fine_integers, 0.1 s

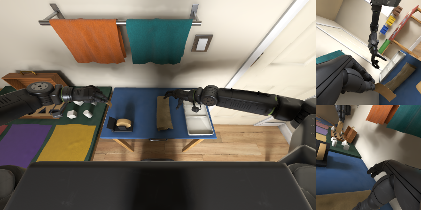R 442 -74 949, -1 40 -92, 61 73 31, 76, tips 13 -5 105, 20 84 105, 5 84 105, -8 34 56, -18 33 50. L 393 245 1035, 26 -52 -82, 1 84 -54, 0, tips 10 -33 105, 16 -41 105, 5 -40 106, -9 -36 47, -18 -35 43. Base. Head 0 58. Camera 122 1 1437, 53 0 -85, 0 -100 0
44151,-7378,94873,-9549,-27873,-5741,7591,1260,-475,10462,1996,8385,10541,511,8369,10504,-837,3397,5566,-1761,3325,4987,39339,24521,103519,-983,27742,-8071,0,1029,-3300,10544,1599,-4115,10505,496,-4024,10641,-850,-3569,4698,-1830,-3525,4289,0,0,0,18,10126

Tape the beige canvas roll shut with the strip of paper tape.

44603,-6402,93451,-12004,-27201,-4687,7587,1267,-462,10459,1992,8381,10543,508,8387,10504,-842,3442,5496,-1823,3327,4925,40377,23637,102809,-1013,27640,-8297,0,1499,-5801,9484,1657,-2941,10017,366,-2834,9906,-896,-3511,4742,-1797,-3531,4301,-22,-3,-1,27,10123
